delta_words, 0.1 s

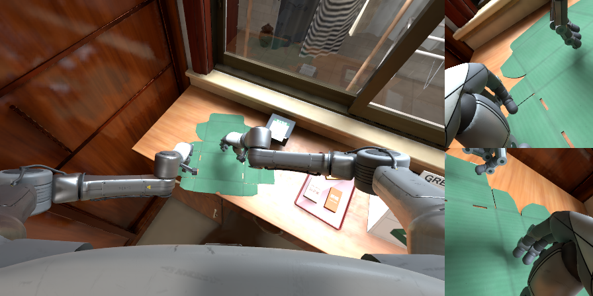R 41 775 451, 0 100 -1, -73 1 68, 59, tips 12 13 134, 25 88 135, 6 88 136, -11 89 131. L -145 765 405, 0 100 6, -17 6 -98, 26, tips 15 -21 122, 17 -80 123, 7 -47 81, -11 -44 72. Base. Head 2 58. Camera 815, 0 85 53, 100 0 0

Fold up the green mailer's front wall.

R left 4 down 16 near 1 cw 1 close 1t500500500i500500500m500499499r500500500 L right 28 down 1 near 57 tipaway 9 cw 4 tipright 1t500500500i500501500m500500500r500501500
